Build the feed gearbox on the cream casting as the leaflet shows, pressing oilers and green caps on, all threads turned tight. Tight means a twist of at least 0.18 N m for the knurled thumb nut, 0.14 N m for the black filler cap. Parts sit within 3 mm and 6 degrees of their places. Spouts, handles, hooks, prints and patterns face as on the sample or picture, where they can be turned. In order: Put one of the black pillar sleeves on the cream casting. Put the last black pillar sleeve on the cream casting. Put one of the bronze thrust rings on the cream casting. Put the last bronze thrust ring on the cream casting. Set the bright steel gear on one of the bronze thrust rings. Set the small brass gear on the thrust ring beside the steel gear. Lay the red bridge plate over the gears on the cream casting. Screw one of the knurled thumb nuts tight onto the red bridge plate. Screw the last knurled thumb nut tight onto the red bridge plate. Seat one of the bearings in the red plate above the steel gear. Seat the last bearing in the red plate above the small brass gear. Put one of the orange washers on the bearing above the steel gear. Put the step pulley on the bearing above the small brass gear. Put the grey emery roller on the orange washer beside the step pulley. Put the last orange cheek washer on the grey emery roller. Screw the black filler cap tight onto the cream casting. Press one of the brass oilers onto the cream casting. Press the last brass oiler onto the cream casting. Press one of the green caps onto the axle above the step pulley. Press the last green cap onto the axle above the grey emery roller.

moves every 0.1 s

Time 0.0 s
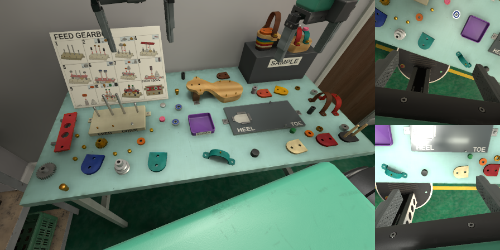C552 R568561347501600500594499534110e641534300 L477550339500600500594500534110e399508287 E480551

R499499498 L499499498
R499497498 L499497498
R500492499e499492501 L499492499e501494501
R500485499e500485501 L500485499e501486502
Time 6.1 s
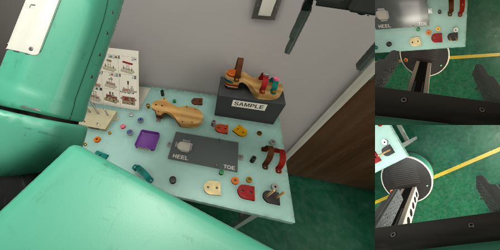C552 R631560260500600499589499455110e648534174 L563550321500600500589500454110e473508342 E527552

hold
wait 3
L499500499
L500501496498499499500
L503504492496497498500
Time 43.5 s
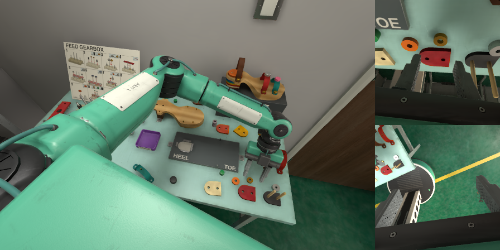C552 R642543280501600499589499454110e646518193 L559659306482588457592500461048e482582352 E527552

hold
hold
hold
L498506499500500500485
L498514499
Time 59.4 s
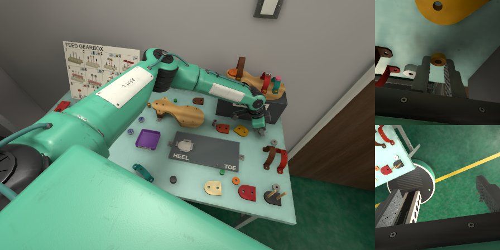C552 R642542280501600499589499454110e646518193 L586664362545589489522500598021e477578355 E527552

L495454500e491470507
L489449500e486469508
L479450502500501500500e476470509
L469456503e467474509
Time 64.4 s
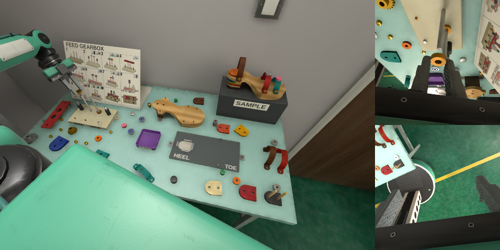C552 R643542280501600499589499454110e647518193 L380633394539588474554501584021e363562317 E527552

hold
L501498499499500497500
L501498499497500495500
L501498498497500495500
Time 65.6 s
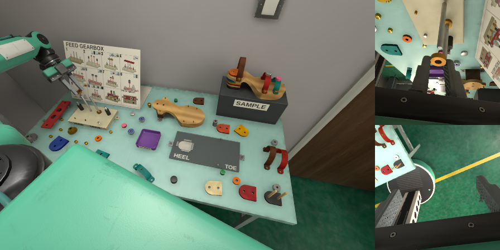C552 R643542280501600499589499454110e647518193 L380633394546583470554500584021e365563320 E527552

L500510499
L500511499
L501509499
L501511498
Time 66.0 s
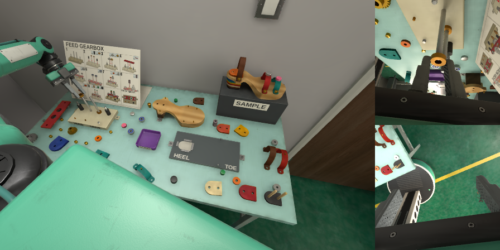C552 R643542280501600499589499454110e647518193 L380638394546583470554500584021e366564322 E527552

L501517498
L500524499
L500530499
L500533499
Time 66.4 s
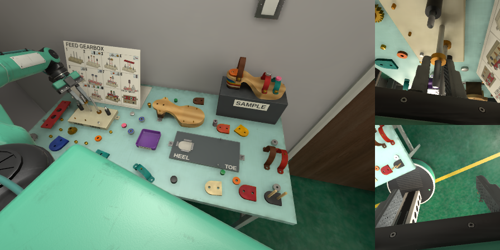C552 R643542280501600499589499454110e647518193 L380650394547583470554501584021e368567325 E527552

L500532499
L500527499
L500522499
L500515499
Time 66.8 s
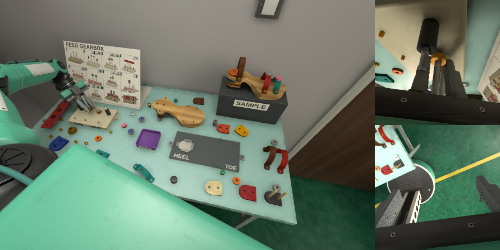C552 R643542280501600499589499454110e647518193 L380662394547583470554500584021e373572329 E527552

L500509499
L500504499
hold
hold
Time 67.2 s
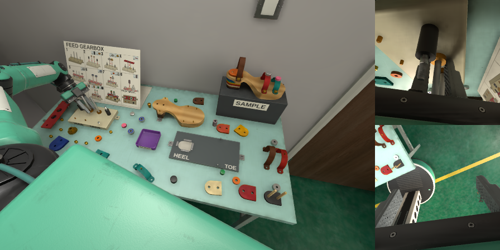C552 R643542280501600499589499454110e647518193 L380663394547583470554500584021e373574330 E527552

hold
L500502499500500500511
hold
hold
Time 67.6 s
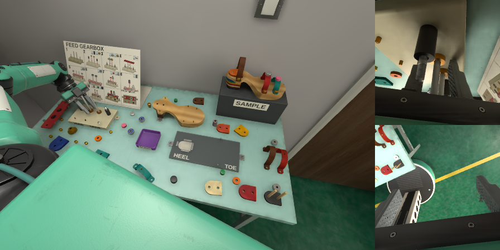C552 R643542280501600499589499454110e647518193 L380663394547583470554500584032e374574330 E527552

hold
L499493498
L499479498e494486497
L492466501501503500515e494485495
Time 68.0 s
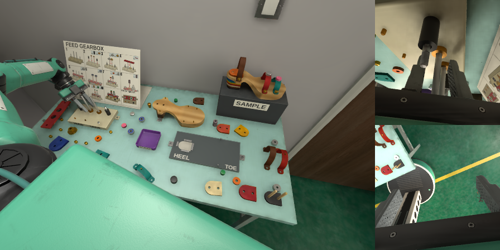C552 R643542280501600499589499454110e647518193 L380658394546583470554500584042e372571328 E527552

L482459505501507501500e501490502
L469464502501511502500
L458477496502515503500
L451489486502517503500
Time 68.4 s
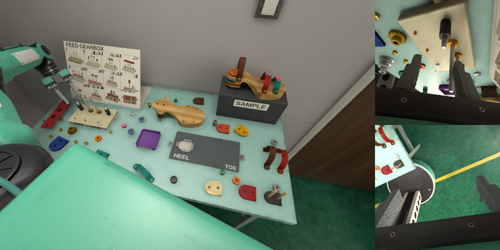C552 R643542280501600499589499454110e647518193 L365645394538586464569500573047e373568330 E527552

L452496475502517502500
L455500466502516502500
L458502462503514502500
L460503461503514502500
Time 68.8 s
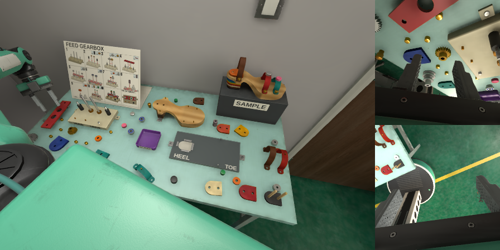C552 R643542280501600499589499454110e647518193 L345646380527588460583499555047e367567323 E527552

L462505460502513502500
L463506459502513502500
L464506460502512501500
L466509462502511501500
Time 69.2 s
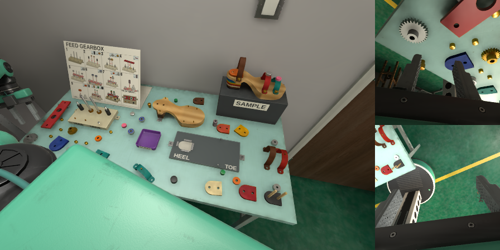C552 R643542280501600499589499454110e647518193 L329649363518589459592500538047e359563310 E527552

L471514467502510501500
L479518477502508501500
L490519489
L498514497
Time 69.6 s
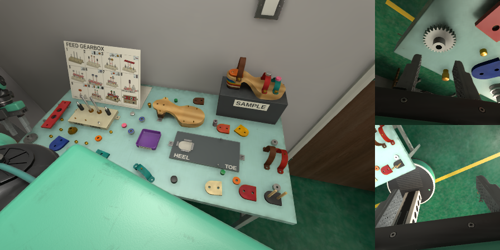C552 R643542280501600499589499454110e647518193 L322657356513590459595499530047e357563308 E527552

L500506499
hold
hold
hold
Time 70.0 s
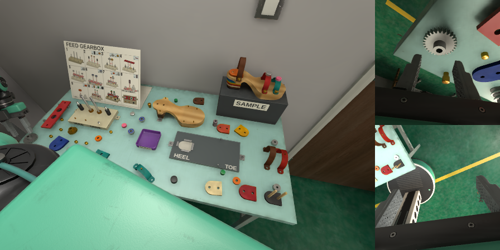C552 R643542280501600499589499454110e647518193 L321658355513590459595500530047e357563308 E527552

L501507499500500500485
L501516499
L500518499
L500514499
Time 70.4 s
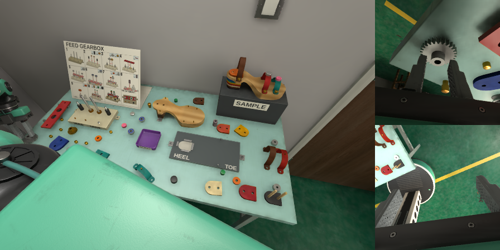C552 R643542280501600499589499454110e647518193 L322664355513590459595499530032e360566312 E527552

L500507499
hold
L501499498500500500468
hold
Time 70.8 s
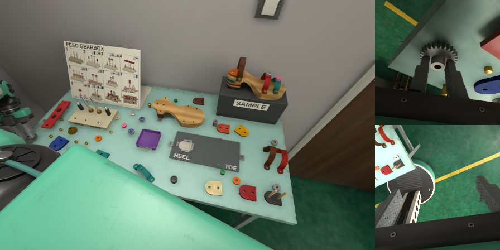C552 R643542280501600499589499454110e647518193 L322666355513590459595500530019e360567313 E527552

hold
hold
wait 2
L505488503
L511476507
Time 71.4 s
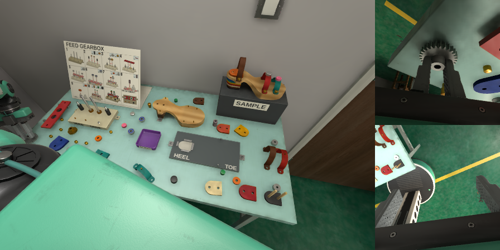C552 R643542280501600499589499454110e647518193 L323665356513590459595500530018e360566312 E527552

L521470512501499500500
L531469518500498500500
L536471522500498500500
L537474524500498500500
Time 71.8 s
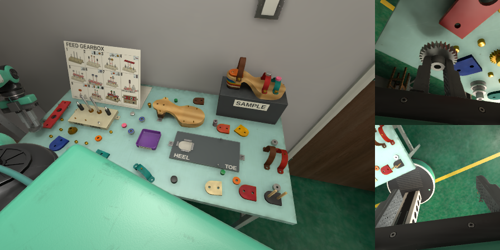C552 R643542280501600499589499454110e647518193 L334652364513591460595500532018e357562307 E527552

L537475524
L538475524500498499500
L538474524500498499500
L538475523500498500500
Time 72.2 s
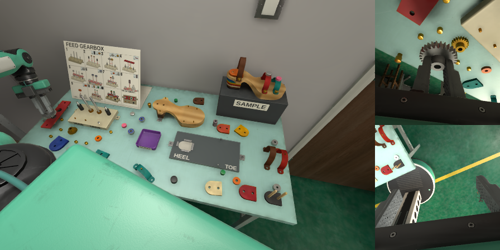C552 R643542280501600499589499454110e647518193 L350642375514591460594500534018e358562309 E527552

L538475524500498500500
L537475524
L538476524500499499500
L538478523500498500500
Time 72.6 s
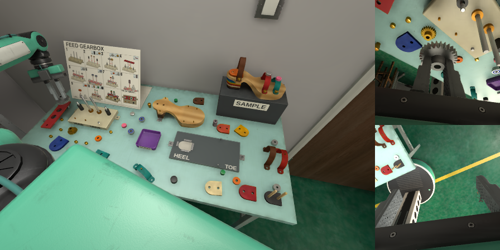C552 R643542280501600499589499454110e647518193 L366632386515590460593500536018e362563316 E527552

L535482522500498500500
L531488519
L519500511500499500500e510501514
L508509503e506500509
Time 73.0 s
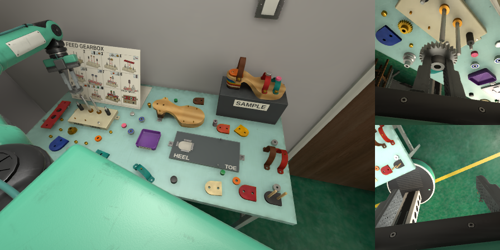C552 R643542280501600499589499454110e647518193 L379628394516590460592501538018e367564323 E527552

L501507499
hold
L500499499
hold
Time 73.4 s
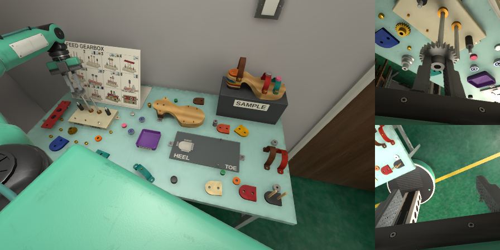C552 R643542280501600499589499454110e647518193 L379631394516590460592500538018e367564324 E527552

L501499499
L501504498
L501509498
L500509499
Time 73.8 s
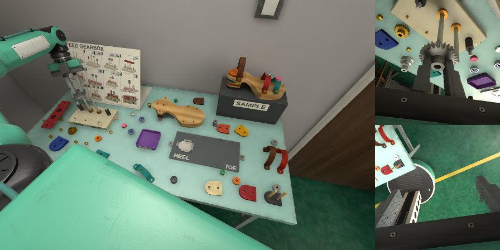C552 R643542280501600499589499454110e647518193 L379633394516590460592500538018e367564324 E527552

L500508499
L501509499
L501513499
L500521499
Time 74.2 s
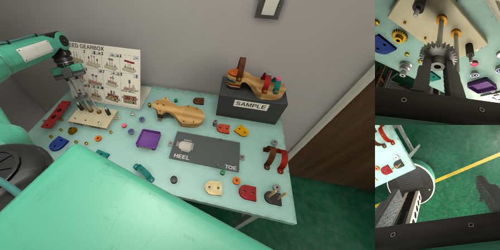C552 R643542280501600499589499454110e647518193 L379639394516590460592500538018e368566325 E527552

L500527499
L500530499
L501530499
L500525499
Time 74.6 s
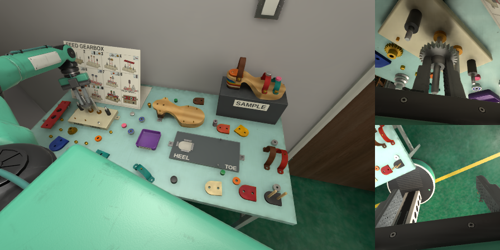C552 R643542280501600499589499454110e647518193 L379652394516590460592500538018e371570328 E527552

L500520499
L500514499
L501508499
L501502499
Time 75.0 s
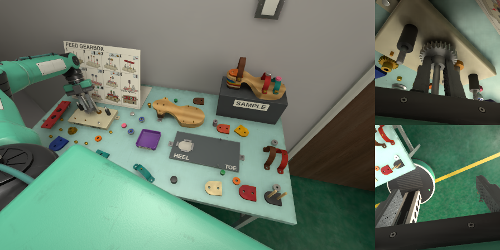C552 R643542280501600499589499454110e647518193 L379659394516590460592500538018e373572330 E527552

hold
hold
hold
L501500499501500500511
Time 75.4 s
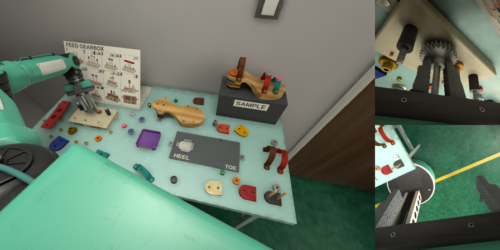C552 R643542280501600499589499454110e647518193 L379659394516590460592500538022e373573330 E527552

hold
L500500498
hold
L500493498e500495502
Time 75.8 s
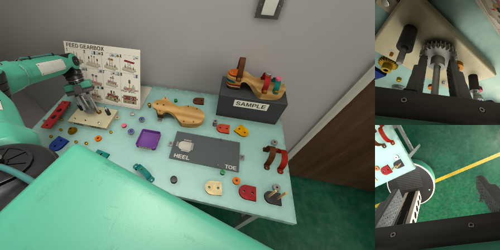C552 R643542280501600499589499454110e647518193 L379659394516591461592500538029e373572329 E527552

L501481498
L500466498
L499455497
L497451493499502500500
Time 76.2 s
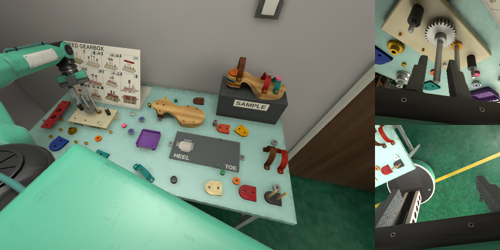C552 R643542280501600499589499454110e647518193 L379644393516591461593500538029e369567326 E527552

L494451487499504500500
L489463477500508499517
L483480465500512499500
L479498459499514500500
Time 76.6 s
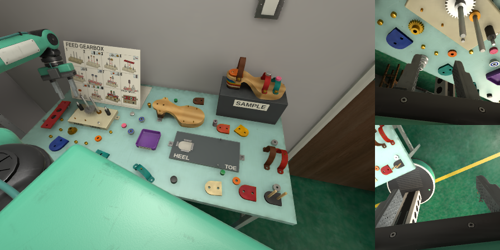C552 R643542280501600499589499454110e647518193 L373631382511591459597500525046e361563315 E527552

L479514459499514500500
L482527464500513500500
L486536470500511500500
L490539479500507500500
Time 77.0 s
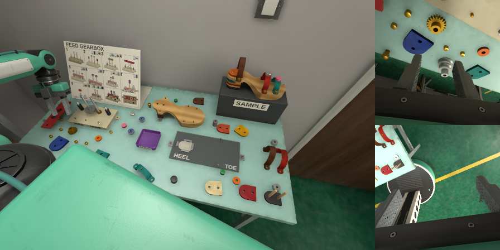C552 R643542280501600499589499454110e647518193 L366644369503590458600500507046e356560305 E527552

L494538488500504500500
L497532494
L499524497
L500514499
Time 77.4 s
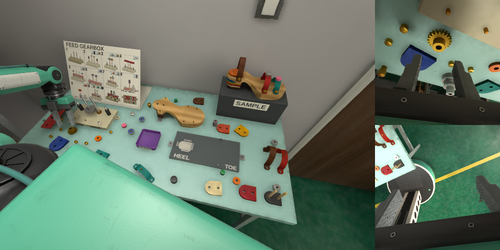C552 R643542280501600499589499454110e647518193 L364658366502590457600500505046e357562308 E527552

hold
hold
hold
L501507499500500500485
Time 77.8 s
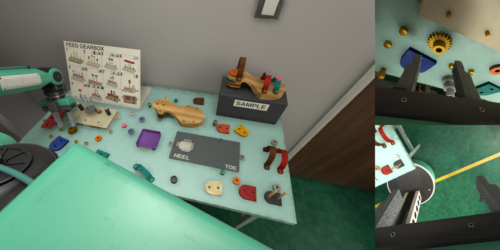C552 R643542280501600499589499454110e647518193 L364658366502591458600500505046e357562308 E527552

L501516499
L500518499
L499515499
L500508499
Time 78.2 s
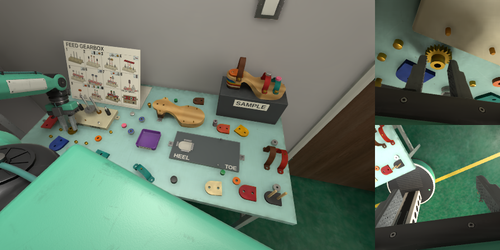C552 R643542280501600499589499454110e647518193 L365666366502590457600500505031e359564312 E527552

hold
hold
L500498499500500500468
hold
hold
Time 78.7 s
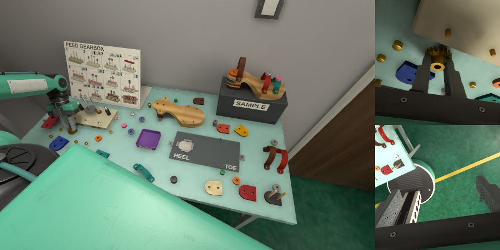C552 R643542280501600499589499454110e647518193 L365666366502590457600500505020e359564312 E527552

hold
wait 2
L504485502501501500500
L509471507501503500500
L516462514500505500500
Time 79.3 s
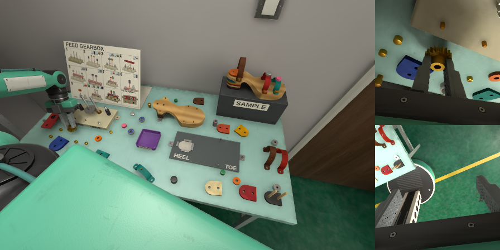C552 R643542280501600499589499454110e647518193 L366660368501591458600500503019e359563310 E527552

L523458521500506500500
L527457526500507500500
L527459526499508500500
L527460526499508500500
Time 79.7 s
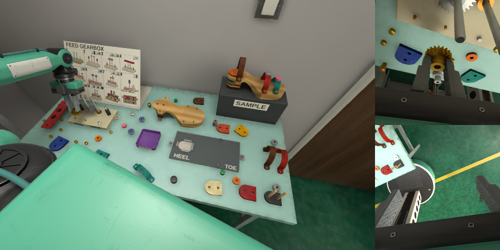C552 R643542280501600499589499454110e647518193 L377643379497591458600500492019e361563315 E527552

L527461526500508500500e514499523
L526465525500508500500e516498524
L524472522500507500500e517499523
L516490514500504500500e513500518
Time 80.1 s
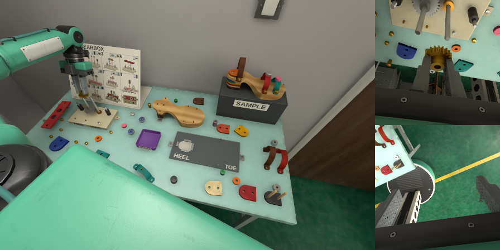C552 R643543280501600499589499454110e647518193 L388628390492590458598500481019e367563324 E527552

L508505506501502500500
L502508501
hold
hold
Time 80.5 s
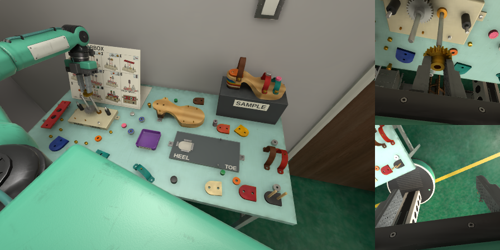C552 R643542280501600499589499454110e647518193 L390630392491591459598500479019e369563325 E527552

hold
L501505499
L501510499
L500510499
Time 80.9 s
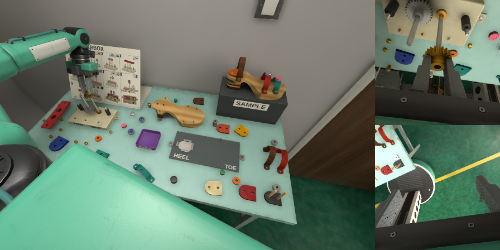C552 R643542280501600499589499454110e647518193 L390633392491591459598500479019e369564326 E527552

L500508499
L500510499
L500514499
L501521499
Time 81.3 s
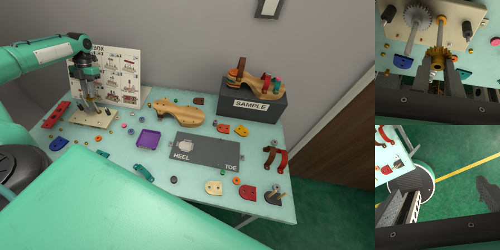C552 R643542280501600499589499454110e647518193 L390638392492591459598500479019e370565327 E527552

L501527499
L500530499
L500530499500500500500
L501526499
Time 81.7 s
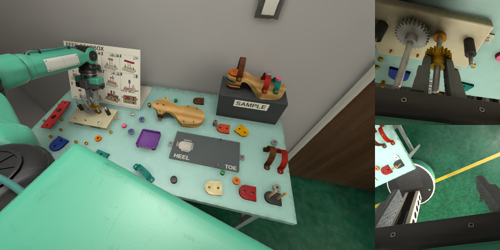C552 R643542280501600499589499454110e647518193 L390652392492590458598499479019e373568329 E527552

L500521499
L500514499
L500508499
L500503499
